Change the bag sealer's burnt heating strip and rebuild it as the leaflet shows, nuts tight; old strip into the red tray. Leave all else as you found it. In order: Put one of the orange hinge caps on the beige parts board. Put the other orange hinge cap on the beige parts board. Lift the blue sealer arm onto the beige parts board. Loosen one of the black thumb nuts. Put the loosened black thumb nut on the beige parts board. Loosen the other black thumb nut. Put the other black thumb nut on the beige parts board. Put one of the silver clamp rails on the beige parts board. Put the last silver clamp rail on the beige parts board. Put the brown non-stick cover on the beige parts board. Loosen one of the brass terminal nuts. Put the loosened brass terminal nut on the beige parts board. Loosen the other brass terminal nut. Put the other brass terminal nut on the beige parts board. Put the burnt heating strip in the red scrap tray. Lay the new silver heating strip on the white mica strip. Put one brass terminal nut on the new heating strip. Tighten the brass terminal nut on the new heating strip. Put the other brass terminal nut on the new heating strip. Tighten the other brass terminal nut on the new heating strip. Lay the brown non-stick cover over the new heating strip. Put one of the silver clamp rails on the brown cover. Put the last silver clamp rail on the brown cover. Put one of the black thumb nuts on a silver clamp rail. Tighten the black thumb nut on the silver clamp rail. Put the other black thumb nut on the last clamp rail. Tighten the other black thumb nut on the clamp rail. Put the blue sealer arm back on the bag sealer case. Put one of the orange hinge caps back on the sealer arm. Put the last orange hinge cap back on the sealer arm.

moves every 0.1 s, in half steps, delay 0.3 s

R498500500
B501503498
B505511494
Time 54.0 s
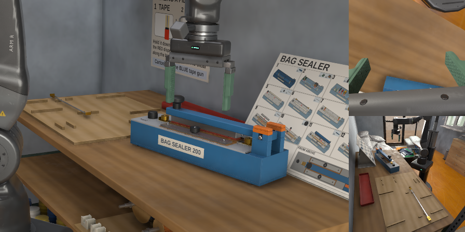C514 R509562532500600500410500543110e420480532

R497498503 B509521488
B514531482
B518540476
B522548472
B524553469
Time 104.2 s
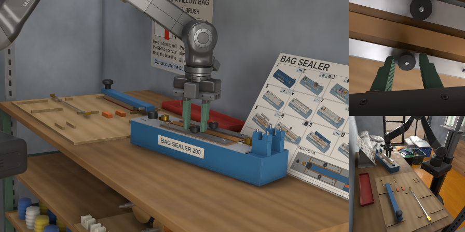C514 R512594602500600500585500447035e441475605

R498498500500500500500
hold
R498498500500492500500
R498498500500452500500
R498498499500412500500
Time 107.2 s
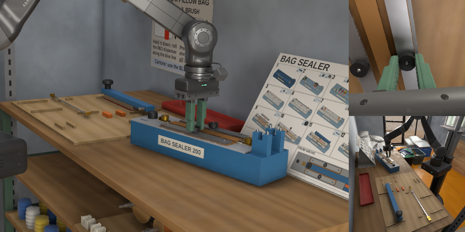C514 R512593602500600499432499427023e441475605

hold
hold
R496498501500500500500
hold
R496498501500500500512
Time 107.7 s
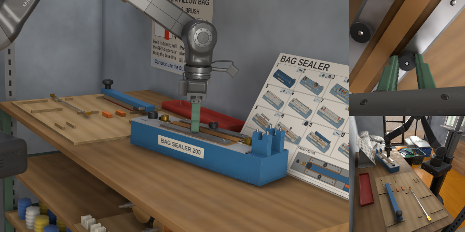C514 R512593602500600500495500400023e441475605

hold
hold
hold
R498498499500502500500
R498498499
R498498499500508500500
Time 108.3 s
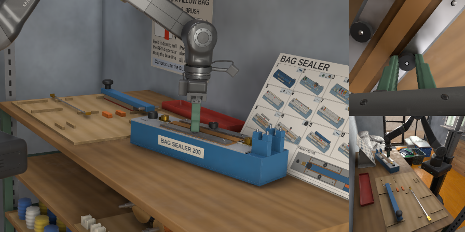C514 R512593602500600500496500400029e441475605

R498498500500548500500
R498498500500590500500
R496498499500606500500
R496498499500608500500
R498498500500610500500
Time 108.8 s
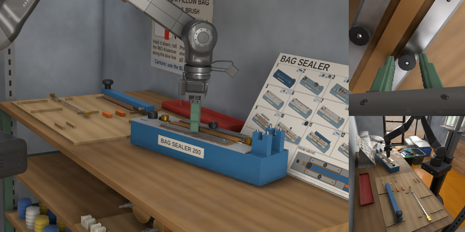C514 R512593602500600500479500402035e441475605

R498498500500610500500
R498498500500610500500
R498498499500610500500
R498498499500608500500
R496498501500608500500
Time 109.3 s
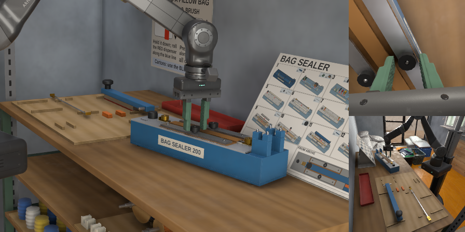C514 R512593602499600500405499469035e441475605

R496498501500610500500
R498498500500610500500
R498498499500610500500
R498498499500610500500
R498498500500608500500
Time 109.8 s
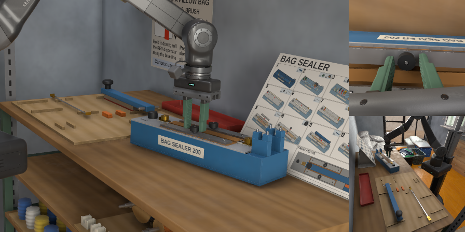C514 R512593602500600500426500567035e441475605

R498498500500608500500
R496498501500610500500
R496498499500610500500
R498498499500610500500
R498498500500610500500
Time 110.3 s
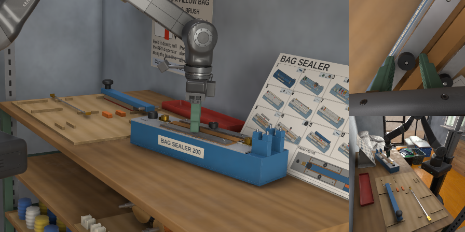C514 R512593602500600500522500598035e441475605

R498498500500608500500
R498498500500608500500
R498498499500610498500
R496498499500610498500
R496498501500610500500
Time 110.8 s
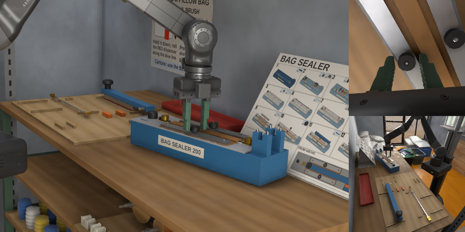C514 R512593602500600500596500529035e441475605

R498498500500602500465
R498498500500562500500
R498498499500520500500
hold
R498498499500492500500
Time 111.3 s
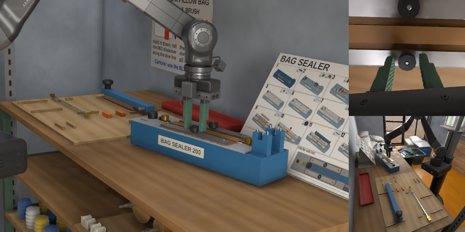C514 R512593602500600500573500432035e441475605

R498498500500454500500
R498498500500412498500
R498498500500394500500
R498498499500390500500
R498498499502390500500
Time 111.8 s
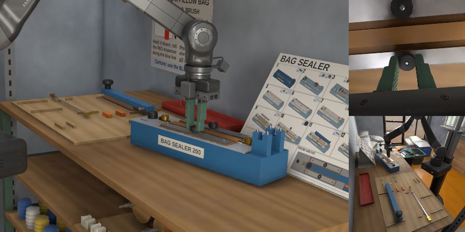C514 R512593602500600500577500437023e441475605

R498498499502390500500
R498498500500390498500
R498498500500390498500
R498498500500390498500
R498498500500390500500
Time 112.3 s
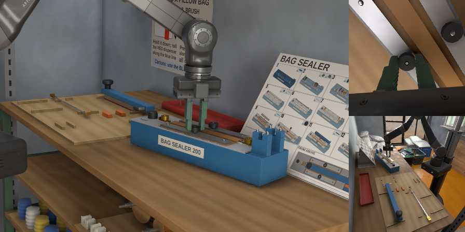C514 R512593602500600500594500535023e441475605

R498498500500392500500
R498498500502392500500
R498498500502390500500
R498498500502390500500
R498498500502390500500
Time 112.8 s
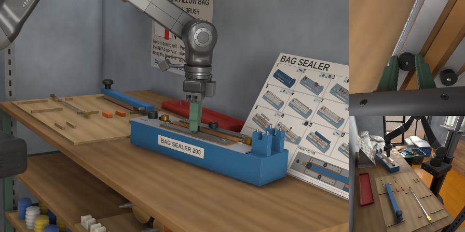C514 R512593602500600500515500599023e441475605

R498498500502390500500
R498498500500390500500
R498498500500390500500
R498498500502390500500
R498498500500392500500
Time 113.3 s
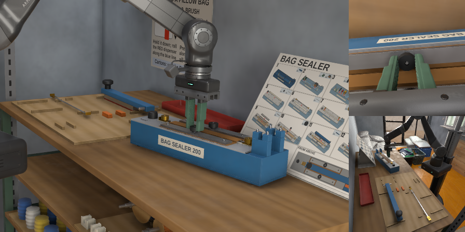C514 R512593602500600500421500562023e441475605

R498498500500392500500
R496498501500390500500
R496498501500390500500
R496498501500390500500
R496498501500390500500
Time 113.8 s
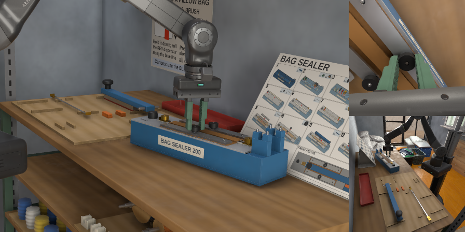C514 R512593602500600500407499462023e441475605

R496498501500398500500
R496498501500438500500
R496498501500480500500
hold
R496498501500500500500
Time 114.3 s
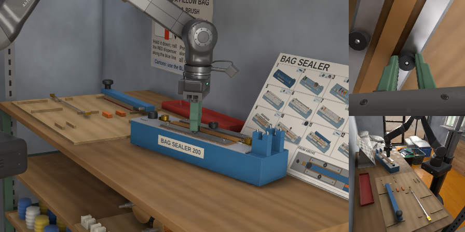C514 R512593602500600499486499401023e441475605

hold
R496498501500500500512
hold
hold
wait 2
R498498499
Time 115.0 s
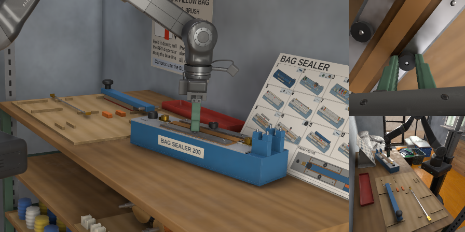C514 R512593602500600499496499400023e441475605

R498498499500510500500
R498498499500548500500
R498498499500588500500
R498498500500606500500
R498498500500610500500
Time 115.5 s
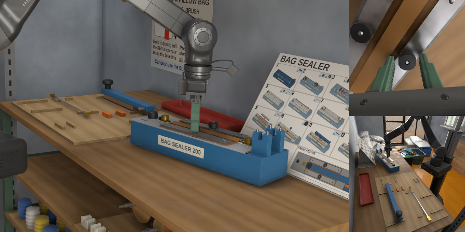C514 R512593602500600499487499401035e441475605

R498498500500610500500
R498498499500610500500
R496498499500610500500
R496498501500608500500
R498498500500608500500
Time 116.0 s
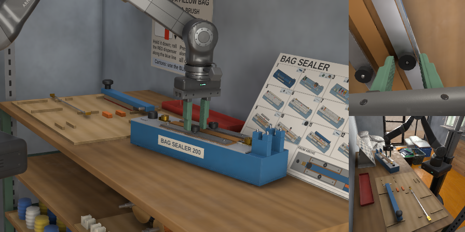C514 R512593602499600500409499459035e441475605

R498498500500610500500
R498498499500610500500
R498498499500610500500
R498498500500610500500
R496498501500608500500
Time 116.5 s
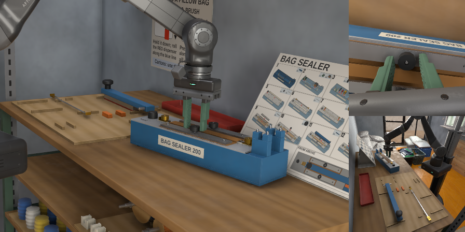C514 R512593602500600500419499559035e441475605

R496498501500608500500
R498498499500610500500
R498498499500610500500
R498498500500610500500
R498498500500610500500
